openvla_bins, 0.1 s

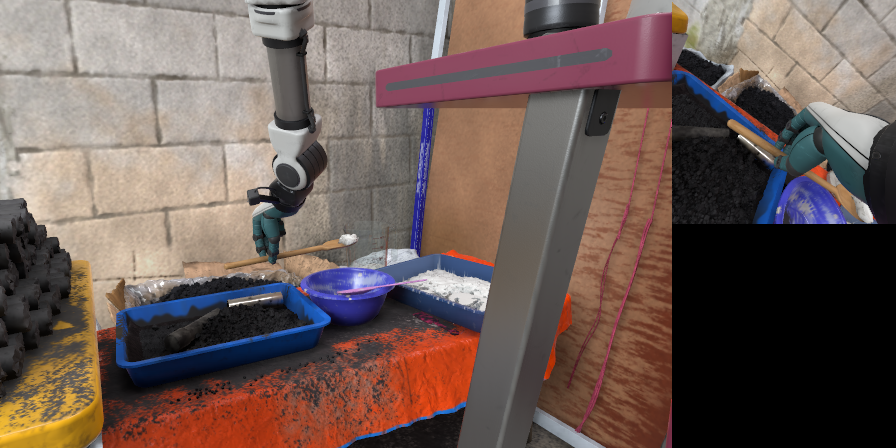R -132 61 920, -1 93 36, -52 -31 80, 6, tips 15 35 124, 24 56 125, 6 56 126, -10 43 56. Camera 392, -3 -98 -20

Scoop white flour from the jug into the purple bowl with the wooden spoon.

124 131 117 126 127 132 0 128 128 128 128 128 128 128 128 128 128 128 128
